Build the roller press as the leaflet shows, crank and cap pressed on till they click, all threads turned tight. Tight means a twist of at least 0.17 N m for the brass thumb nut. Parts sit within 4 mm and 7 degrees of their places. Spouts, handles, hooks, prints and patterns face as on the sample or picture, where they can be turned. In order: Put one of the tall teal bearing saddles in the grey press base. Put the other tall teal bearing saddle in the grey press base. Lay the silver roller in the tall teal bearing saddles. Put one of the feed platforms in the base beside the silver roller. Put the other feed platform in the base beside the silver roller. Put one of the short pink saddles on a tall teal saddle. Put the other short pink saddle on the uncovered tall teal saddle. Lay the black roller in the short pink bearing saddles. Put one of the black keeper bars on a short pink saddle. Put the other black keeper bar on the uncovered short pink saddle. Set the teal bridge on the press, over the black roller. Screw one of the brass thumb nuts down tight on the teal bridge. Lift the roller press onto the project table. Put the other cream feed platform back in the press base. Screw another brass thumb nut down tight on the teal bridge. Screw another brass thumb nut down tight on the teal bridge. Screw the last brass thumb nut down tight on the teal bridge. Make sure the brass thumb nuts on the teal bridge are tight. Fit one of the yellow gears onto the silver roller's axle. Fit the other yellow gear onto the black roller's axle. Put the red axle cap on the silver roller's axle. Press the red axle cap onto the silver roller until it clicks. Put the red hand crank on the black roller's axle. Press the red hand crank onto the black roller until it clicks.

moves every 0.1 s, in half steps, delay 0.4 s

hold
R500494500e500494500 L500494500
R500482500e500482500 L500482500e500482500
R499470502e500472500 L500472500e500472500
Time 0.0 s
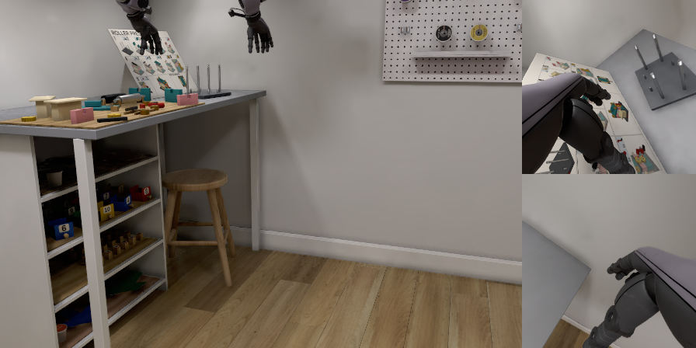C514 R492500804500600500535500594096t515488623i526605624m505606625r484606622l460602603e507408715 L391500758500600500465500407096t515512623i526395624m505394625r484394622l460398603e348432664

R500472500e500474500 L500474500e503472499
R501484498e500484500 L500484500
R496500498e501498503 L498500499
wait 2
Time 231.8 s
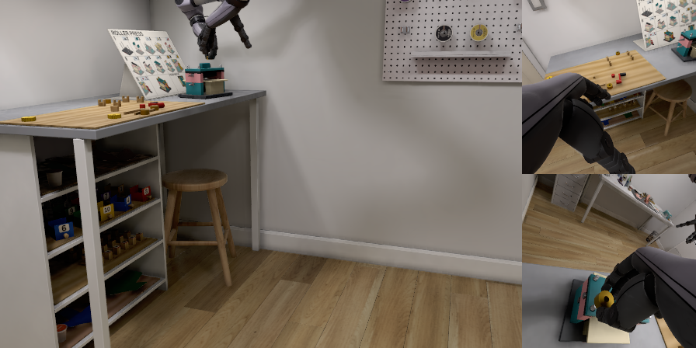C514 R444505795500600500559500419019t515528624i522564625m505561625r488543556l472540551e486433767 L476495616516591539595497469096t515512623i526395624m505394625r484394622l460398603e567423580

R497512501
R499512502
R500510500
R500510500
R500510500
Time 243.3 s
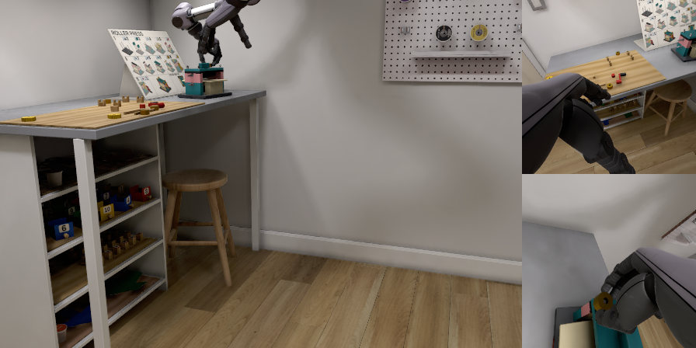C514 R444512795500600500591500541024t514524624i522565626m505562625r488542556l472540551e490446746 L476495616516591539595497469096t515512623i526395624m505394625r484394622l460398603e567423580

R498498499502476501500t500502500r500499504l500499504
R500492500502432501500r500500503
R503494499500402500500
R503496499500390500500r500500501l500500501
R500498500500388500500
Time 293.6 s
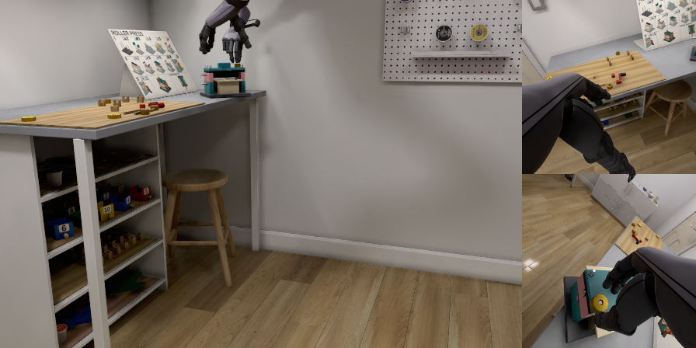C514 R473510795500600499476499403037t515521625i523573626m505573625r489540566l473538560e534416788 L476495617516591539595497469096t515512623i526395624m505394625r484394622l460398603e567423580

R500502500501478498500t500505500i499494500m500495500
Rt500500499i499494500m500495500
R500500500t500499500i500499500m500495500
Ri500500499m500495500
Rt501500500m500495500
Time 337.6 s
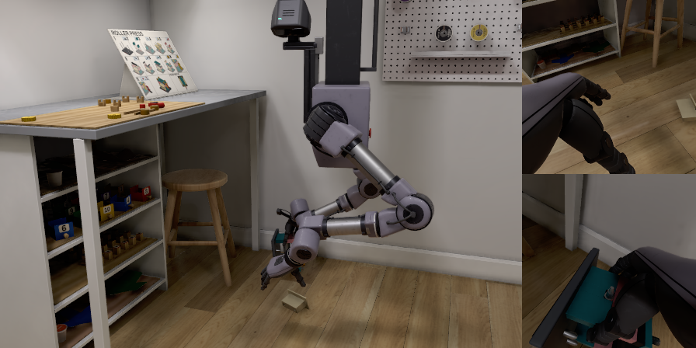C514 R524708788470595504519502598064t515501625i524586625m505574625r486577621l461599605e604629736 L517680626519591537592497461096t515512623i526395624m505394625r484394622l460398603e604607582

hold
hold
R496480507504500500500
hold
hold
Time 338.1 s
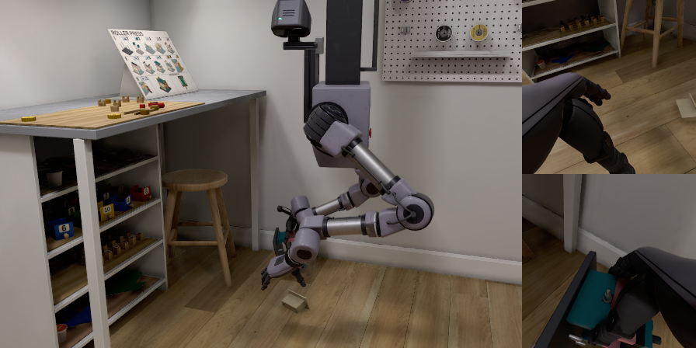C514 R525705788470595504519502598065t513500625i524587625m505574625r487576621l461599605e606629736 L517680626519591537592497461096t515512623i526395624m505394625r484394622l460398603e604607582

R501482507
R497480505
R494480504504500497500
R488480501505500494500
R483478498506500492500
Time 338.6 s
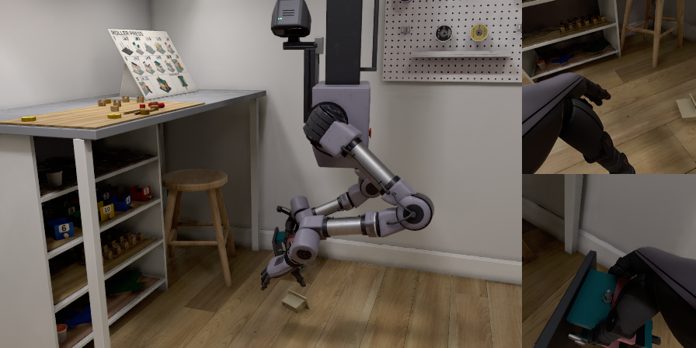C514 R524705788470595505519501598065t513500625i524587625m505574625r487576621l461599605e605629736 L517680626519591537592497461096t515512623i526395624m505394625r484394622l460398603e604607582

R479478497507500490500
R479478497508500488500
R479478497508500488500
R479478497508500488500
R479478497508500488500
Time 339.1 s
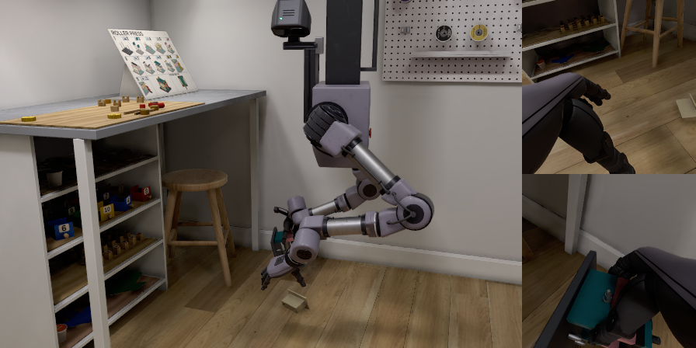C514 R522704787475596507519497598065t513500625i524587625m505574625r487576621l461599605e603630734 L517680626519591537592497461096t515512623i526395624m505394625r484394622l460398603e604607583

R479478498509500487500
R479478498509500487500
R478478496508500488500
R479478497510500489500
R483476498509498491500
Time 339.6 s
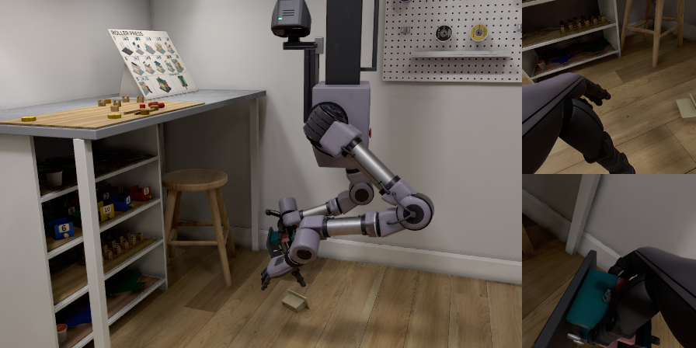C514 R518703784485598512519491598065t514500625i524586625m505574625r487576621l461598605e595634729 L517680626519591537592497461096t515512623i526395624m505394625r484394622l460398603e604607583

R488470501506498492500l500498501
R495466506
R496464507505500498500
R498464508
R496466507
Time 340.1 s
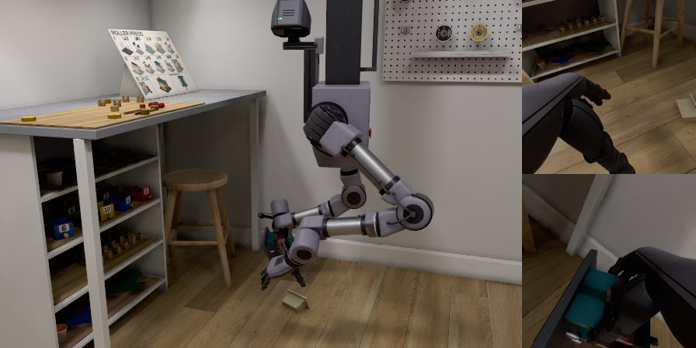C514 R513702782494598516517485597065t514500625i524586625m505574625r487576621l461598605e587637725 L517680626519591537592497461096t515512623i526395624m505394625r484394622l460398603e604607583

R495468506
R495470506
hold
R497474505
hold
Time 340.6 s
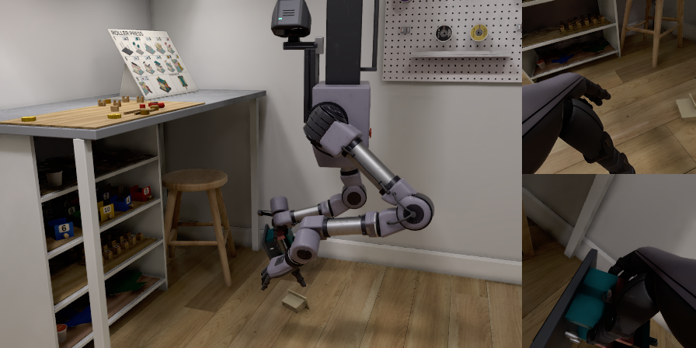C514 R514699782495598517517484597065t515499625i524586625m505574625r487576621l461597606e587637724 L517680626519591537592497461096t515512623i526395624m505394625r484394622l460398603e604607582

hold
hold
hold
hold
hold
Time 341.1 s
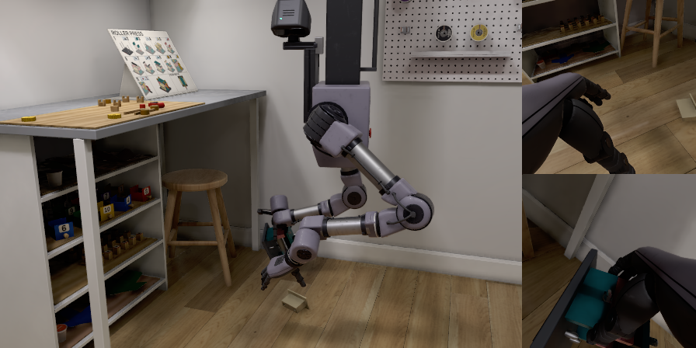C514 R513698782495598517517484597065t515499625i524586625m505574625r487576621l461597606e587637724 L517680626519591537592497461096t515512623i526395624m505394625r484394622l460398603e604607582

R495476511
R492476512
R492474512
hold
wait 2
R497480505
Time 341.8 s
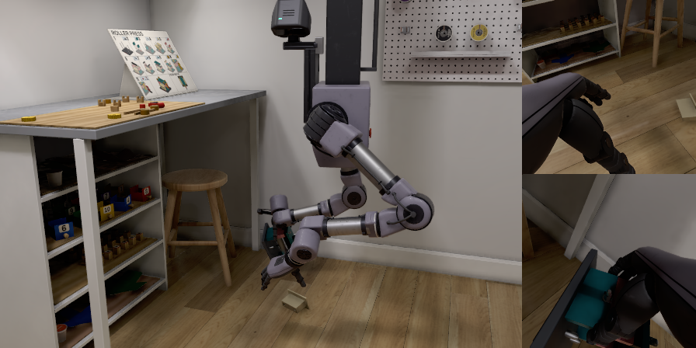C514 R513698783495598517517484597065t515499625i524586625m505574625r487576621l461597606e587637725 L517680626519591537592497461096t515512623i526395624m505394625r484394622l460398603e604607582

hold
hold
hold
R496478507504500497500
hold
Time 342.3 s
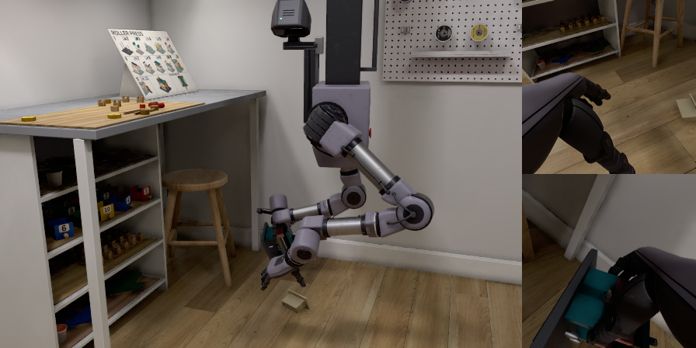C514 R513697783495598517517484597065t515499625i524586625m505574625r487576621l461597606e587637725 L517680626519591537592497461096t515512623i526395624m505394625r484394622l460398603e604607582

R497478505
hold
hold
hold
hold
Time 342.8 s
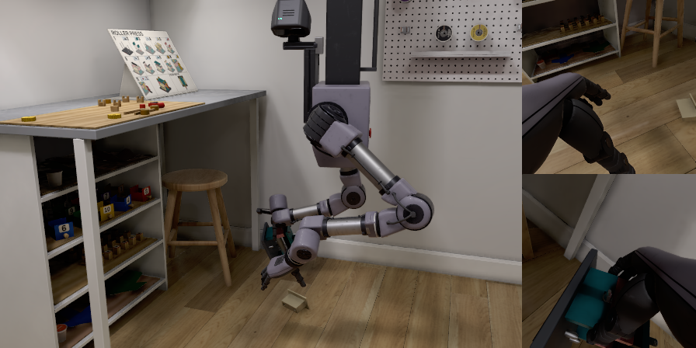C514 R513697783495598517517484597065t515499625i524586625m505574625r487576621l461597606e586637725 L517680626519591537592497461096t515512623i526395624m505394625r484394622l460398603e604607582

R495472506 L496494507
R495460506e504482497 L497482505e500482500
R496444507l500498501e504464497 L497466505e500464500
R496430507e505454498 L497454505e500454500
R496426507e505456498 L498450508e502454496
R496430504e504458497 L498452508e501456498
R496436504e504458497 L497458505e500458500
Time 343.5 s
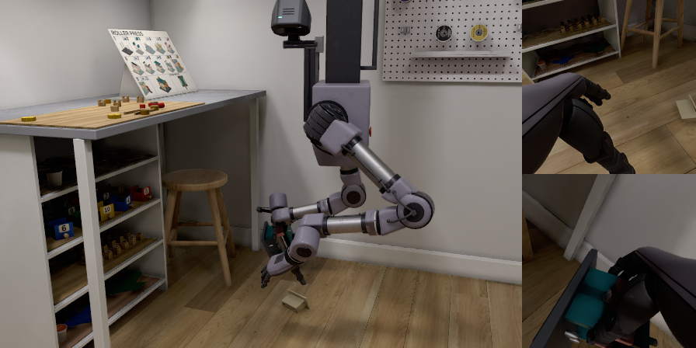C514 R513695783495598517517484597065t515499625i524586625m505574625r487576621l461597606e586636725 L517677626519591537592497461096t515512623i526395624m505394625r484394622l460398603e604606582

R496438504e504458497 L497458505e500458500
R497436505e503458499 L497460505e500458500
R497438505e503456499 L497460505e500458500
R496442507e501458498 L496464507e499460502
R495450506e501458498 L496472507e497464505
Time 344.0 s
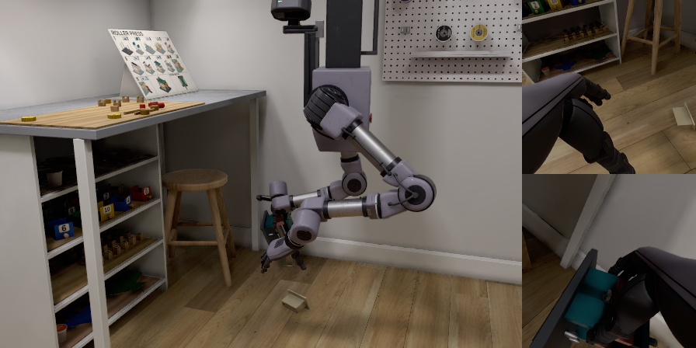C514 R513682783495598517517484597065t515499625i524586625m505574625r487576621l462596606e587624725 L517664626519591537592497461096t515512623i526395624m505394625r484394622l460398603e604594582

R496462504e496474500 L497486505e499478506
L497496505
hold
R497478505
hold
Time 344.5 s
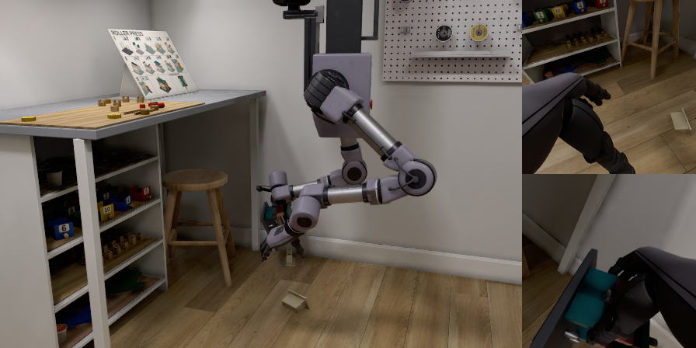C514 R513672783495598517517484597065t515499625i524586625m505574625r487576621l462596606e587613725 L517655626519591537592497461096t515512623i526395624m505394625r484394622l460398603e604583582

hold
hold
hold
hold
R497474505 L499496506
R497466505e505488498 L499488506e500490500
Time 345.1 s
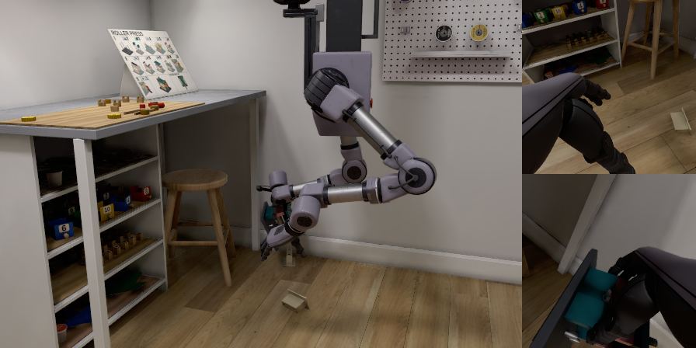C514 R513672783495598517517484597065t515499625i524586625m505574625r487576621l462596606e586612725 L517655626519591537592497461096t515512623i526395624m505394625r484394622l460398603e603582582

R497458505e504478497 L497480505e500480500
R496450507e503470499 L496474507e499472502
R495446506e503464499 L496468507e499468502
R495438506e504458497 L497460505e500460500
R496430504e504456497 L497454505e501454498
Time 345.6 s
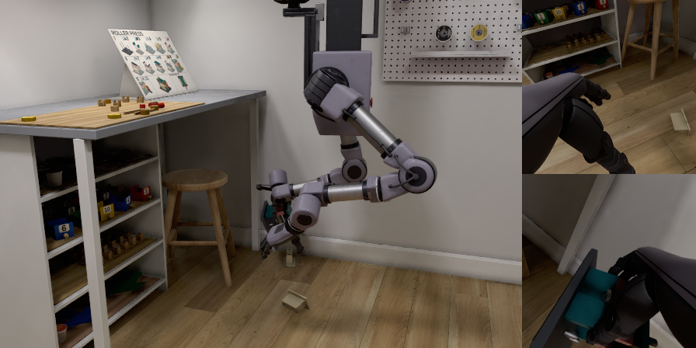C514 R513671783495598517517484597065t515499625i524586625m505574625r487576621l462596606e586611725 L517653626519591537592497461096t515512623i526395624m505394625r484394622l460398603e604581582

R497426505e505456498 L497448505e502454496
R497430505e505458498 L497450505e502454496
R497432505e504458497 L499454506e501456498
R496434504e504458497 L499458506e500458500
R496436504e504458497 L497460505e500460500
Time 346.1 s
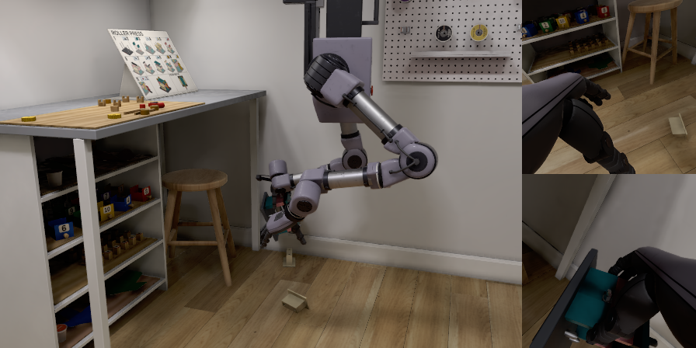C514 R513660783495598517517484597065t515499625i524586625m505574625r487576621l462596606e586601725 L517642626519591537592497461096t515512623i526395624m505394625r484394622l460398603e604572582

R496440504e504458497 L497462505e499460502
R497440505e503458499 L497460505e500460500
R497436505e503458499 L497456505e500458500
R497436505e503458499 L497460505e500460500
R497438505e503456499 L497460505e499458502
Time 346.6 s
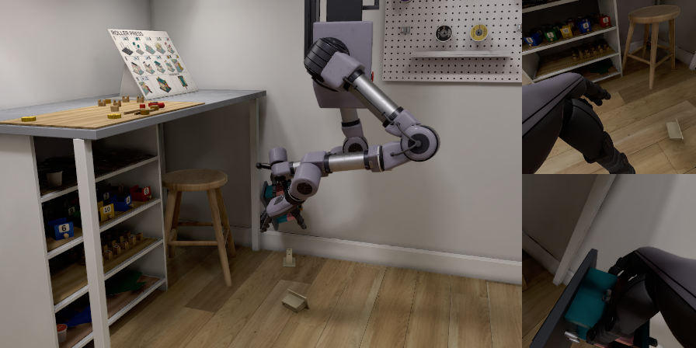C514 R513648783495598517517484597065t515499625i524586625m505574625r487576621l462596606e587590725 L517630626519591537592497461096t515512623i526395624m505394625r484394622l460398603e604560582

R496438504e503456499 L497460505e500458500
R496438504e503458499 L497458505e500458500
R496434504e504458497 L499456506e500458500
R497434505e504458497 L499458506e500458500
R497436505e503458499 L497460505e500458500
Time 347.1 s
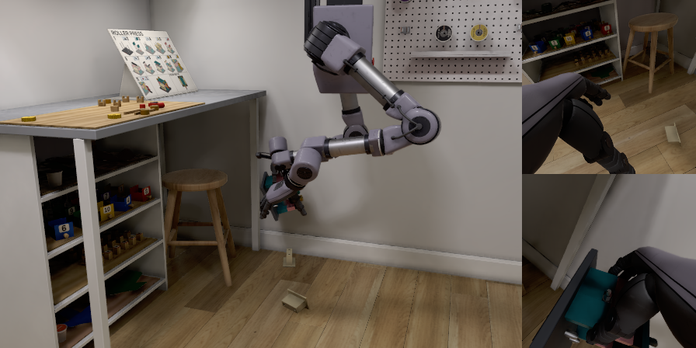C514 R513637783495598517517484597065t515499625i524586625m505574625r487576621l462596606e587579725 L517619626519591537592497461096t515512623i526395624m505394625r484394622l460398603e604549582

R497438505e503456499 L497460505e500458500
R497438505e503458499 L497460505e500458500
R496438504e503458499 L497458505e500458500
R496436504e504458497 L497458505e500458500
R496434504e504456497 L497456505e500456500
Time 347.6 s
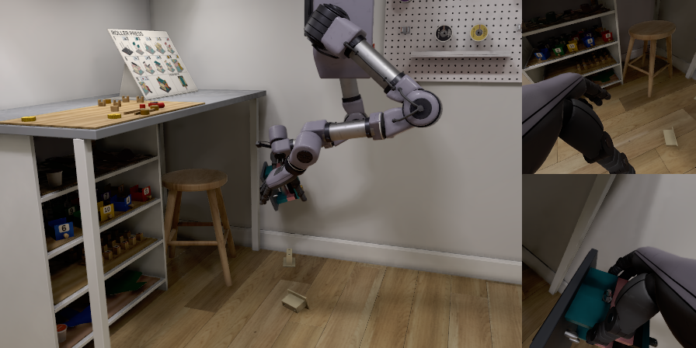C514 R513625783495598517517484597065t515499625i524586625m505574625r487576621l462596606e587568725 L517608626519591537592497461096t515512623i526395624m505394625r484394622l460398603e604537582

R497434505e504456497 L498456504e500456500
R497438505e503458499 L499460506e500458500
R497438505e504458497 L499460506e500460500
R497440505e504458497 L497462505e499460502
R496436504e504458497 L497458505e500458500
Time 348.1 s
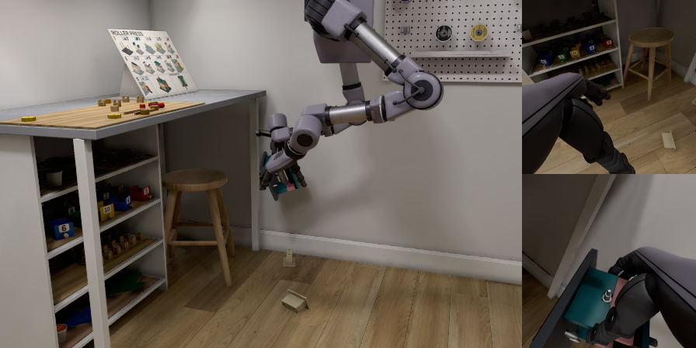C514 R513614783495598517517484597065t515499625i524586625m505574625r487576621l462596606e587556725 L517596626519591537592497461096t515512623i526395624m505394625r484394622l460398603e604526582

R496436504e504458497 L497458505e500458500
R496436504e504458497 L498458504e500458500
R498438504e504458497 L498460504e500458500
R498438504e504456497 L497460505e500458500
R498442504e501456498 L497464505e498460504
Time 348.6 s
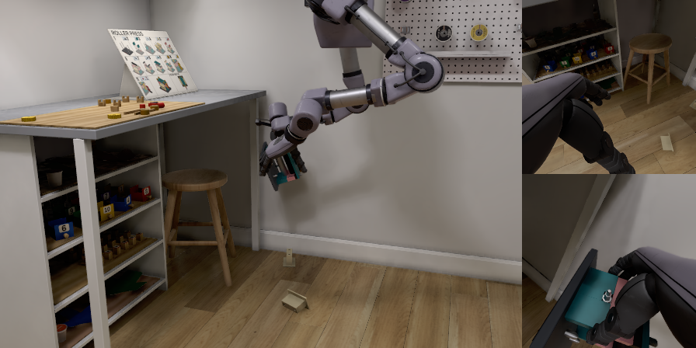C514 R513603783495598517517484597065t515499625i524586625m505574625r487576621l462596606e587545725 L517585626519591538592497461096t515512623i526395624m505394625r484394622l460398603e604515582

R497450505e501458498 L497470505e499462506
R496458504e501470498 L497478505e500474504
R496464504e498486499 L497486505e500484500
hold
hold
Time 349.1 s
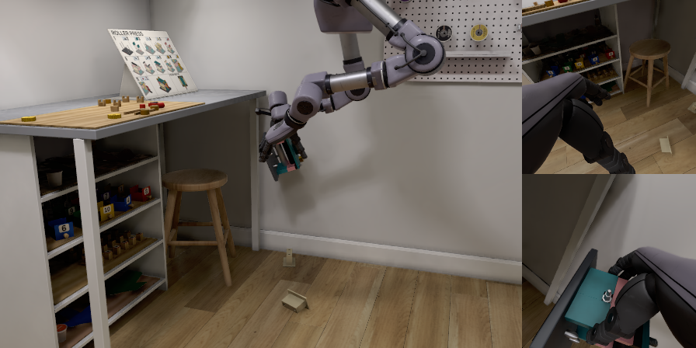C514 R513592783495598517517484597065t515499625i524586625m505574625r487576621l462596606e587534725 L517575626519591537592497461096t515512623i526395624m505394625r484394622l460398603e604504582

hold
hold
hold
R497476505 L497496505
R497470505e505492498 L500492504e500492500
R497462505e504484497 L500486504e500484500
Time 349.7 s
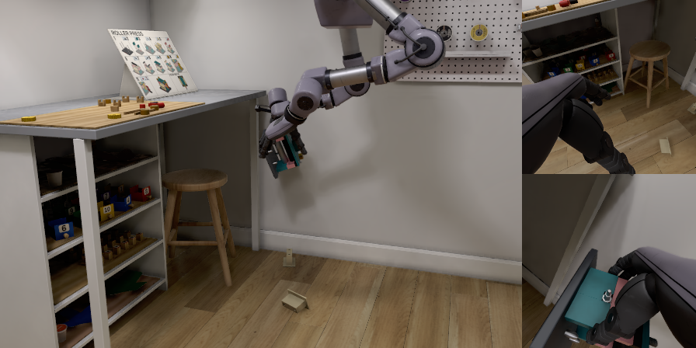C514 R513590783495598517517484597065t515499625i524586625m505574625r487576621l462596606e586530725 L517573626519591537592497461096t515512623i526395624m505394625r484394622l460398603e603500583

R496454504e504474497 L497478505e500476500
R496448504e504468497 L497470505e499470502
R496440504e504460497 L497462505e500462500
R496434503e504458497 L497456505e500458500
R498426504e505456498 L497450505e502454496
R498428504e505458498 L498450504e502454496
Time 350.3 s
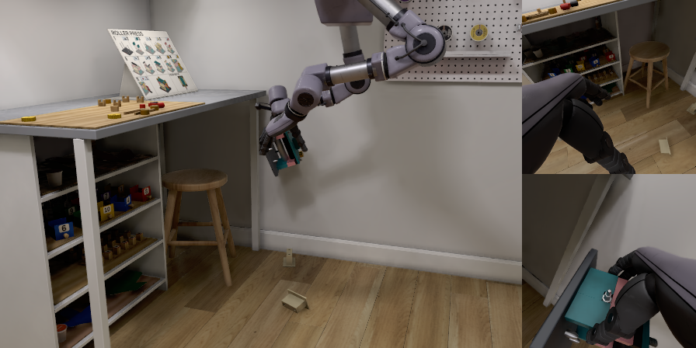C514 R513587783495598517517484597065t515499625i524586625m505574625r487576621l462596606e586527725 L517570626519591537592497461096t515512623i526395624m505394625r484394622l460398603e604497582

R497430505e505458498 L498452504e502454496
R496436504e503458499 L498460504e500458500
R496434504e504458497 L497458505e500458500
R496438503e504458497 L497460505e500458500
R498438504e504458497 L500458504e500458500
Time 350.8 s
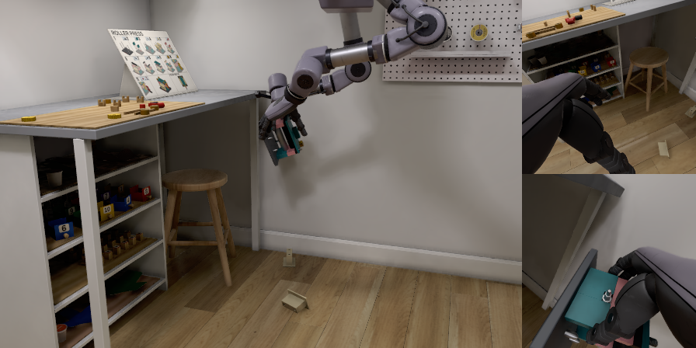C514 R513575783495598517517484597065t515499625i524586625m505574625r487576621l462596606e587516725 L517557626519591537592497461096t515512623i526395624m505394625r484394622l460398603e604486582

R498440504e503458499 L500460504e502460501
R497436505e503458499 L498458504e500458500
R497436505e503456499 L497458505e500458500
R496436504e503458499 L497458505e500458500
R496436503e504458497 L498458504e500458500
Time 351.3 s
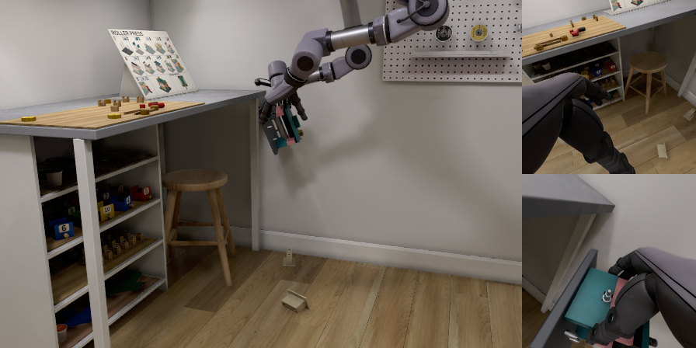C514 R513563783495598517517484597065t515499625i524586625m505574625r487576621l462596606e587504725 L517546626519591537592497461096t515512623i526395624m505394625r484394622l460398603e604474582

R496438503e504458497 L498462504e500460500
R498438504e504458497 L498460504e500458500
R497436505e503456499 L497458505e500458500
R497434505e503456499 L497456505e500456500
R496436503e504456497 L497458505e500458500
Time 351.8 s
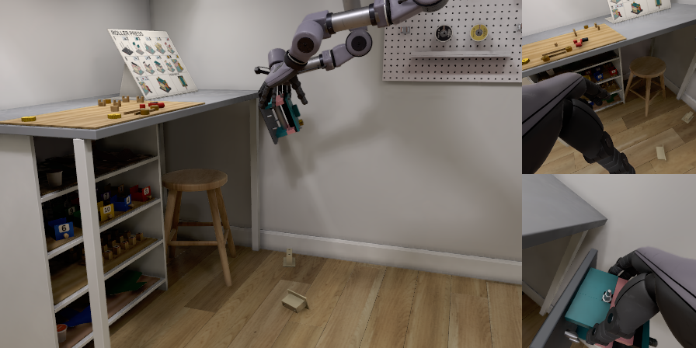C514 R513552783495598517517484597065t515499625i524586625m505574625r487576621l462596606e587493725 L517534626519591537592497461096t515512623i526395624m505394625r484394622l460398603e604463582

R496436503e504458497 L498458504e500458500
R496438503e504458497 L500458504e500458500
R498438504e503458499 L500458504e500458500
R497436505e503458499 L498458504e500458500
R498436504e503458499 L498460504e500458500
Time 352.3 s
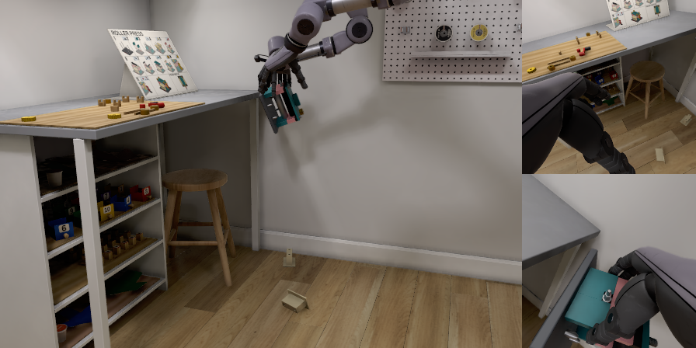C514 R513541783495598517517484597065t515499625i524586625m505574625r487576621l462596606e587482725 L516523626519591537592497461096t515512623i526395624m505394625r484394622l460398603e604452582

R496438503e504458497 L498460504e500460500
R496440503e504458497 L498462504e499460502
R496436503e503456499 L498458504e500458500
R497436505e503456499 L497458505e499458502
R497436505e503456499 L497458505e500458500
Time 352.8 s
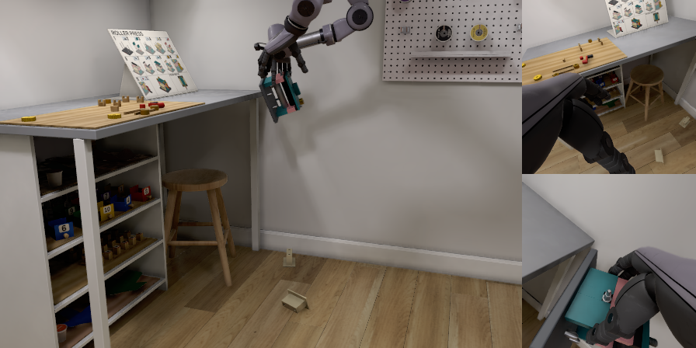C514 R513529783495598517517484597065t515499625i524586625m505574625r487576621l462596606e587471725 L517512626519591537592497461096t515512623i526395624m505394625r484394622l460398603e604440582

R498436504e504456497 L498456504e500456500
R496438503e504458497 L498460504e500458500
R496444503e501458498 L498466504e500460504
R498452504e501462498 L498474504e499468506
R498462504e498478499 L500484504e499478502
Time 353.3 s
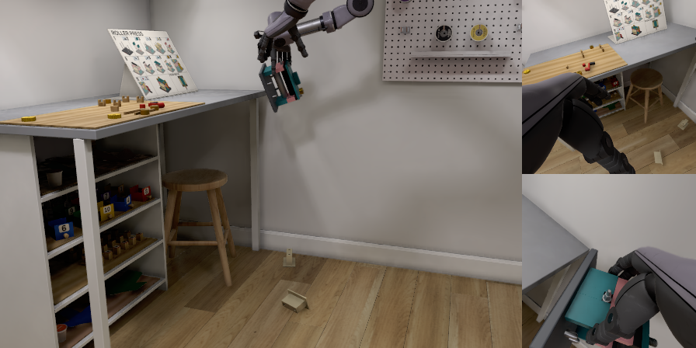C514 R513518783495598517517484597065t515499625i524586625m505574625r487576621l462596606e587459725 L517501626519591537592497461096t515512623i526395624m505394625r484394622l460398603e604429582

R498470504e498490499 L500490504e500490500
L498496504
hold
hold
hold
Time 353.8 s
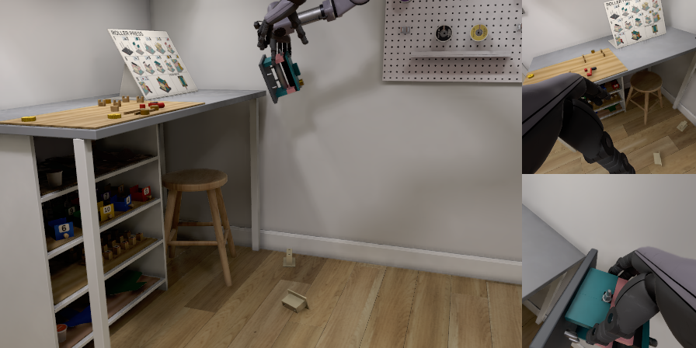C514 R513510783495598517517484597065t515499625i524586625m505574625r487576621l462596606e586450725 L517493626519591537592497461096t515512623i526395624m505394625r484394622l460398603e603420583

hold
R496472503
R496464503
R496456503
R498450504
R498448504
R498448504
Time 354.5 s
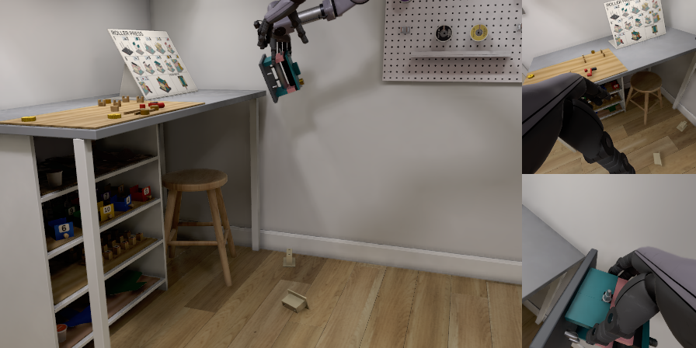C514 R513510783495598517517484597065t515499625i524586625m505574625r487576621l462596606e586449725 L517492626519591537592497461096t515512623i526395624m505394625r484394622l460398603e603420583

R496450503
R496452503
R496456503
R498460504
R498466504
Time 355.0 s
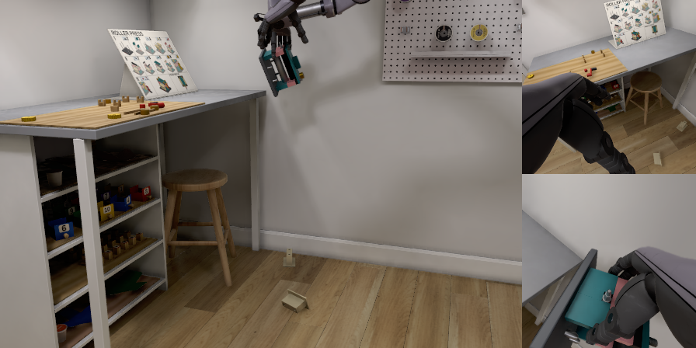C514 R513503783495598517517484597065t515499625i524586625m505574625r487576621l462596606e588449725 L517492626519591537592497461096t515512623i526395624m505394625r484394622l460398603e603420582

R496470504
R496474504
hold
R498476504
hold
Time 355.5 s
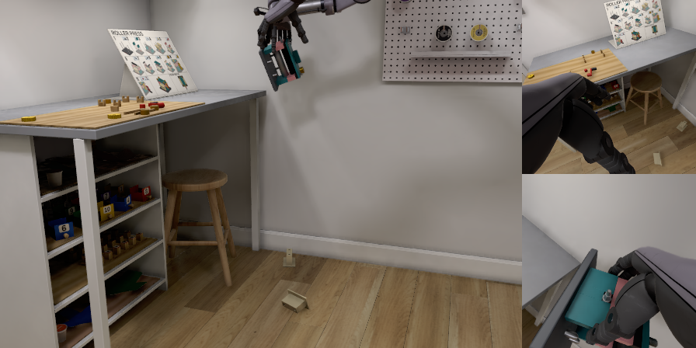C514 R513498783495598517517484597065t515499625i524586625m505574625r487576621l462596606e588449725 L517492626519591537592497461096t515512623i526395624m505394625r484394622l460398603e603420582

hold
hold
hold
hold
B502500499
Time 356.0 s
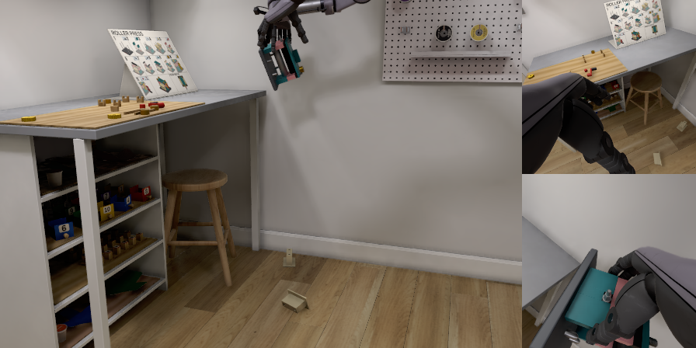C514 R513497783495598517517484597065t515499625i524586625m505574625r487576621l462596606e588449725 L517492626519591537592497461096t515512623i526395624m505394625r484394622l460398603e604420583

B504501497
B505501496
B506501496
B507501495
B508502494
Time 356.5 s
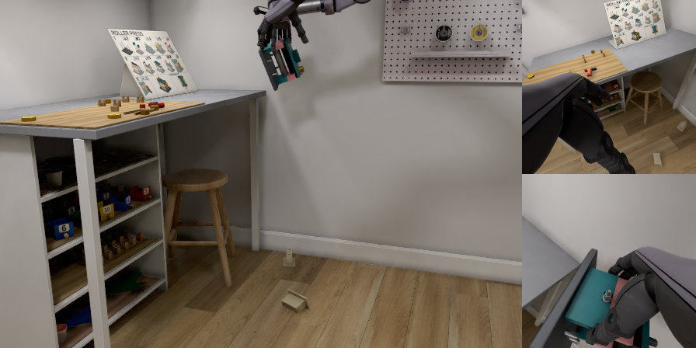C514 R513497783495598517517484597065t515499625i524586625m505574625r487576621l462596606e588449725 L517492626519591537592497461096t515512623i526395624m505394625r484394622l460398603e603420583

B508502493
B509502493
B510502493
B510502492
R496480503 B511502492
